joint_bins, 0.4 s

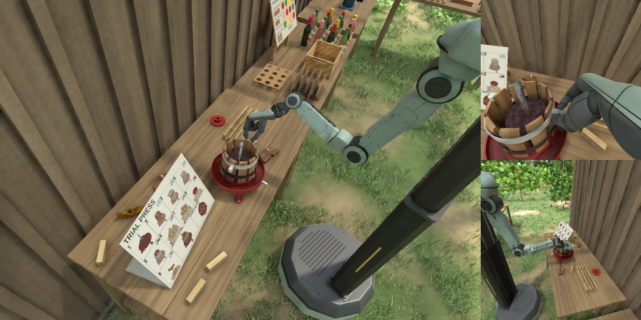R joints -11 10 100 31 -75 3, 583 252 198, -17 48 -86, 94 34 0, 0, tips 20 43 149, 22 71 150, 8 54 76, -14 52 68. Torso joints 783. Base. Camera -54 993 1158, 44 -48 -75, -67 -74 8

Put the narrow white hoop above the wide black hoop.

128 127 126 128 130 127 0 128 128 128 128 128 128 128 128 128 128 128 128 128 128 128 128
